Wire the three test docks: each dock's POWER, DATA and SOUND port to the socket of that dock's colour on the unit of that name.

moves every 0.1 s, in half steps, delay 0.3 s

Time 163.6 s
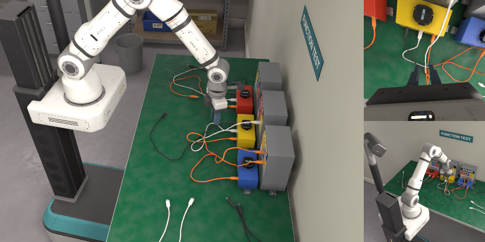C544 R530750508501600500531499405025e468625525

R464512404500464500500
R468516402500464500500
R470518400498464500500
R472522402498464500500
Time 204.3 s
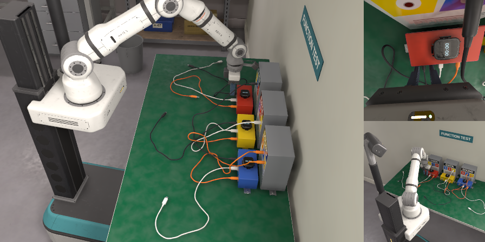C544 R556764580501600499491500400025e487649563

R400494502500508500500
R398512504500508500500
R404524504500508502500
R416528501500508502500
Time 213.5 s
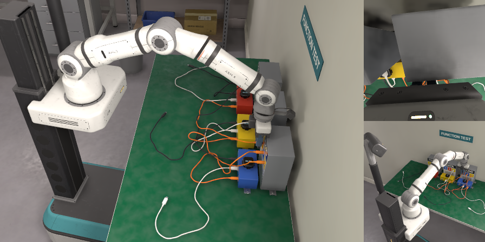C544 R570749479501600499491500400009e488656510

hold
hold
R500500500
hold
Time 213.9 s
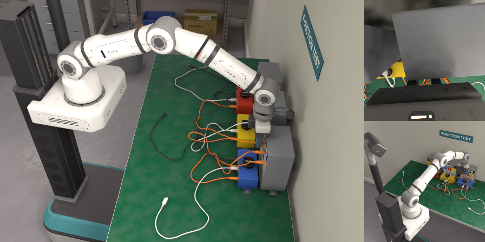C544 R569748479501600499491500400025e488656510

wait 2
R494482502
R486464501500498500500
R463448492500490500500
R439446482500482500500
R422462471500472500500
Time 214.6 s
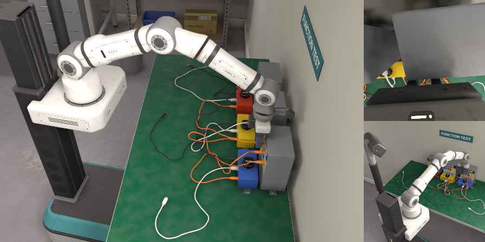C544 R569746480501600499491500400025e487653511

R416486463500466502500
R415502459500464502500
R415508459500462500500
R415510459500462500500
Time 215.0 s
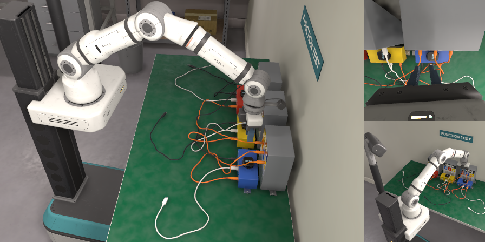C544 R555737475501600499507499400025e476639509

R417516459498462500500
R419524459498462502500
R421530459500464502500
R425534457500464500500
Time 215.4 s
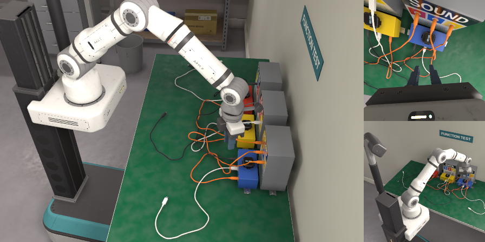C544 R536739466501600500535499406025e467631505

R425538457500462500500
R427542457500462502500
R427544457498462502500
R427544457498462500500
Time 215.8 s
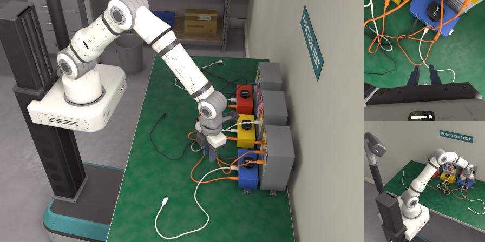C544 R520746457501600500560499420025e461629499

R427544457500464500500
R429542458500464500500
R433540460500466500500
R448530469500474500500
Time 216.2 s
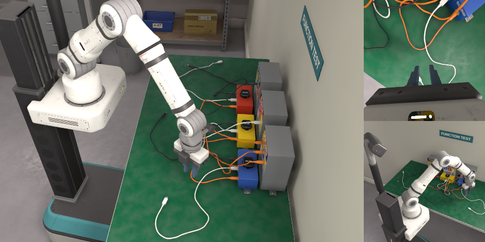C544 R504756448500600500580500440025e456631491

R467520480498482500500
R485510491
hold
hold
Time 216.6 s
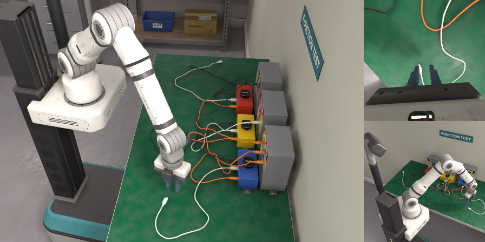C544 R491763440500600500591500459025e453633485

R500498500
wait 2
R494510496500498500500
R486520493
R477536487500496502500
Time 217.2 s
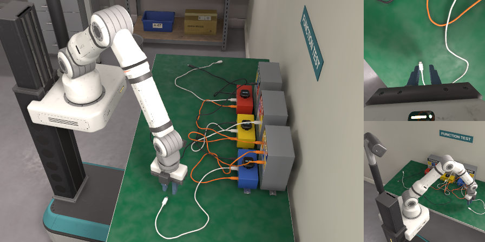C544 R490764440500600499592499461025e453634485

R475546486500496502500
R483542489500498500500
R494532494
R500522500
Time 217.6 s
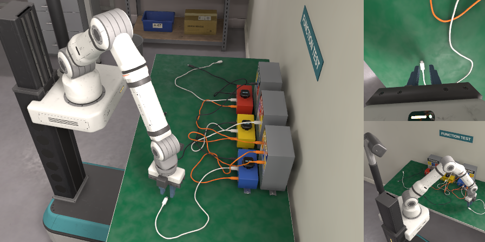C544 R487770438499600499593500463025e453638480

R500514500
R500506500
hold
R500500502500500500475
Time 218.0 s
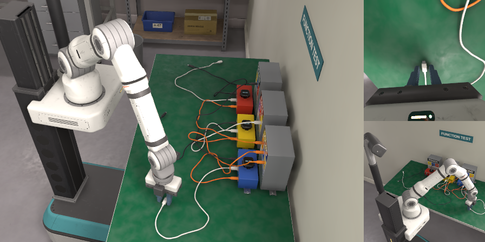C544 R485776437500600499593500463025e454641478

hold
hold
hold
hold
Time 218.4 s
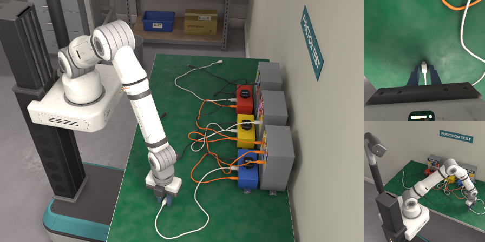C544 R485777437500600499593500463017e454641478

hold
R500484502500504500500
R503464508500510500500
R507432516500518500500
R514410525500528500500
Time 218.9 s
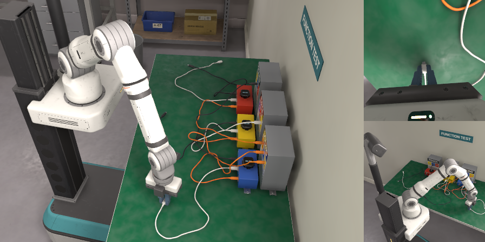C544 R485777437500600499593500463011e454640478

R525408543500534500500
R534422560502536500500
R545444577502536500500
R554466589500536500500
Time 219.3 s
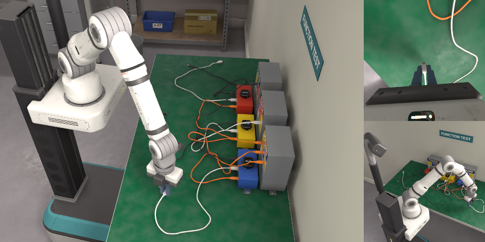C544 R487761441500600499586499448011e450629488

R558478595500534502500
R558484595502534500500
R558486595502534500500
R558486595500534500500
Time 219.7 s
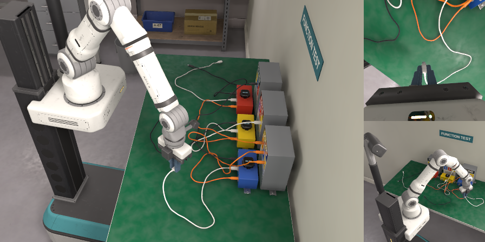C544 R498751459500600499569499427011e453622501

R558486597500534500500
R558486595502532498500
R562486592502532498500
R566486592502532500500
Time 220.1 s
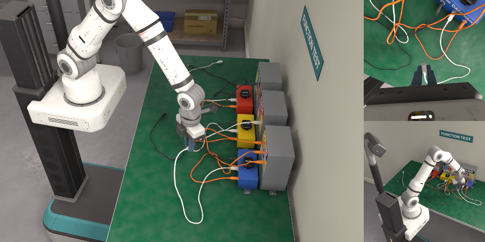C544 R510747479499600499548499412011e458620513

R570488590500530500500
R573492584500528500500
R579494579502526500500
R585496575502526500500
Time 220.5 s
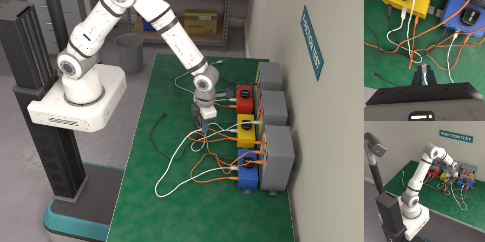C544 R526744501500600499524499403011e463621523

R589498569500522498500
R590500562500520498500
R590504556502518500500
R585508549502514500500
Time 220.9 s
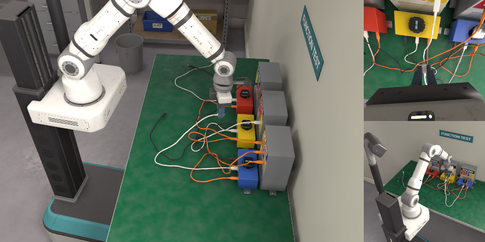C544 R542743516499600499507499400011e473628530

R577514537500510498500
R564516524500508498500
R549518511
R534518504500502500500
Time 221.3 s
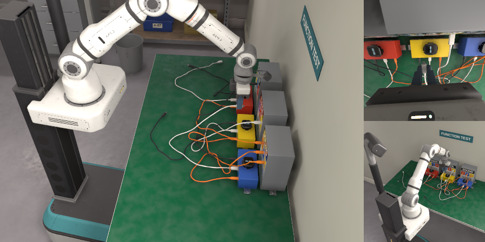C544 R563745528499600499494499400011e484640535

R516510501
R504502500
hold
hold
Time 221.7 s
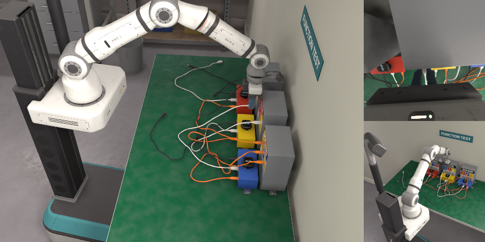C544 R571749530499600499491499400011e489648536

R506500498500500498500
R510498497
R510498497
R510500499
